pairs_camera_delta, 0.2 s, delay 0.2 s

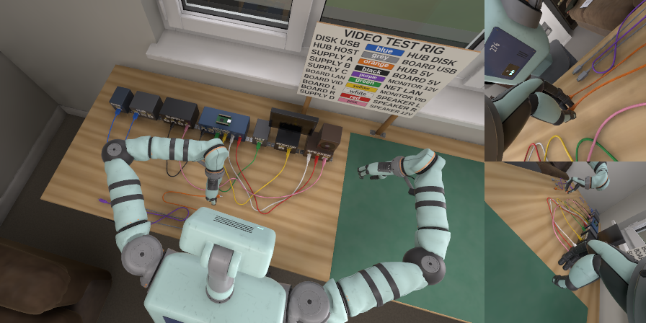R 444 53 976, 3 32 95, -97 -24 11, 20, tips 13 23 104, 20 56 105, 6 56 106. L -106 126 1005, 1 38 93, 8 -92 37, 5, tips 12 -30 105, 19 -46 105, 4 -48 105. Base. Camera 1792, -1 -38 -93

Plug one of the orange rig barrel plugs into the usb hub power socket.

R: position x=-1 y=+0 z=+0 rotation rx=-0.1 ry=+0.1 rz=+0.0 grip=+1 thumb thumb_x=+0 thumb_y=-1 thumb_z=+0 index index_x=+0 index_y=+0 index_z=+0 middle middle_x=+0 middle_y=+1 middle_z=+0 | L: position x=-39 y=-92 z=-4 rotation rx=-0.5 ry=-9.9 rz=-24.4 grip=-5 thumb thumb_x=+2 thumb_y=-21 thumb_z=-9 index index_x=-1 index_y=+9 index_z=-4 middle middle_x=+0 middle_y=+10 middle_z=-5 | base forward=+0 left=+0 turn_left=+0.0
